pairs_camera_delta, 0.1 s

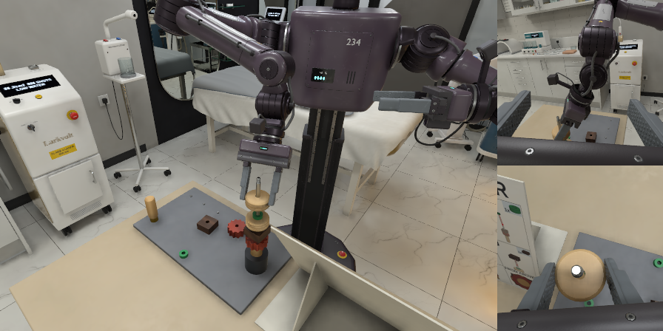R 20 70 640, -17 99 0, -95 -17 25, 54. L 249 -122 539, -95 -11 29, 30 -33 89, 110. Base. Camera 1448, 1 -84 -54

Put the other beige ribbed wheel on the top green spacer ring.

R: position x=+0 y=+18 z=+12 rotation rx=-0.1 ry=+0.0 rz=+0.0 grip=-10 | L: position x=+0 y=+0 z=+0 rotation rx=-0.1 ry=+0.0 rz=+0.0 | base forward=+0 left=+0 turn_left=+0.0
